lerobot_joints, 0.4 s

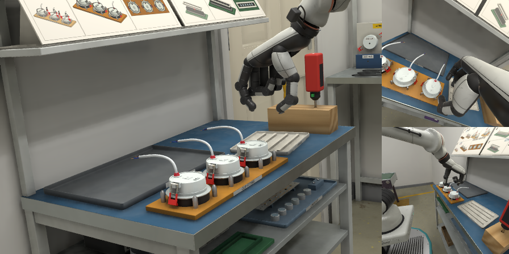R joints 6 -22 124 6 49 -31, 519 36 137, 0 13 -99, 100 8 1, 36, tips 22 27 163, 21 106 165, 9 62 106, -14 57 94, -30 55 85. Torso joints 288. Base. Camera -223 966 372, 72 -66 -22, -69 -72 -9
{"j1.pos": 5.5, "j2.pos": -21.8, "j3.pos": 123.8, "j4.pos": 5.8, "j5.pos": 49.0, "j6.pos": -30.5, "grip.pos": 26, "thumb_x.pos": 21.9, "thumb_y.pos": 27.0, "thumb_z.pos": 163.5, "index_x.pos": 21.4, "index_y.pos": 105.9, "index_z.pos": 164.8, "middle_x.pos": 8.8, "middle_y.pos": 62.0, "middle_z.pos": 105.6, "ring_x.pos": -13.7, "ring_y.pos": 57.3, "ring_z.pos": 93.8, "little_x.pos": -29.9, "little_y.pos": 55.2, "little_z.pos": 84.7, "t1.pos": 287.6, "forward.pos": 0.0, "left.pos": 0.0, "turn_left.pos": 0.0}

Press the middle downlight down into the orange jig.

{"j1.pos": -0.5, "j2.pos": -21.2, "j3.pos": 123.1, "j4.pos": -5.9, "j5.pos": 48.8, "j6.pos": -12.4, "grip.pos": 40, "thumb_x.pos": 20.3, "thumb_y.pos": 12.5, "thumb_z.pos": 176.7, "index_x.pos": 21.6, "index_y.pos": 120.2, "index_z.pos": 177.7, "middle_x.pos": 8.8, "middle_y.pos": 62.0, "middle_z.pos": 105.7, "ring_x.pos": -13.7, "ring_y.pos": 57.3, "ring_z.pos": 93.9, "little_x.pos": -29.6, "little_y.pos": 55.3, "little_z.pos": 84.8, "t1.pos": 287.6, "forward.pos": -0.1, "left.pos": 0.1, "turn_left.pos": 0.0}
